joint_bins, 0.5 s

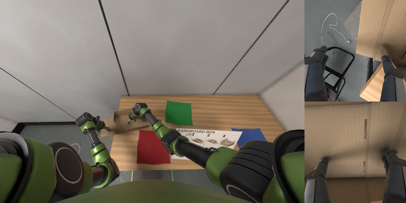R joints -36 24 58 39 -70 100, 483 150 16, 0 -1 -100, 27 -96 1, 126, tips 0 -75 146, 12 74 147, -12 74 147. L joints 36 -3 103 21 -108 73, 372 433 68, -7 30 -95, 22 -92 -31, 126, tips 0 75 146, 12 -74 147, -12 -74 146. Torso joints 693. Base. Camera 101 0 907, 56 0 -83, -1 -100 0

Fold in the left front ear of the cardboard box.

128 128 128 128 128 128 236 128 128 128 128 128 128 128 128 128 122 130 126 129 131 134 255 128 128 128 128 128 128 128 128 128 128 128 128 128
